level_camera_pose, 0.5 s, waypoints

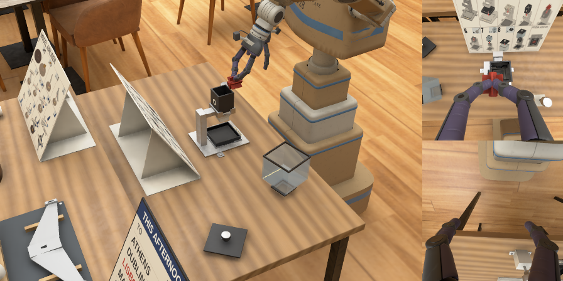R 180 1090 1909, -17 98 -9, 46 0 -89, 120, tips 0 -69 146, 0 68 146. L 70 900 1470, -47 85 -23, -44 -1 90, 0, tips 0 7 146, 0 -7 146. Base. Camera 1171, -1 63 78, 100 1 0
R545772727483598491546500411120t500500500i500500500 L518725618453585477456499590000t500500500i500500500 B500500500

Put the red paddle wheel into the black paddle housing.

R545773727483598491546500411120 L508728619459589479455500589000t500485493i500522488
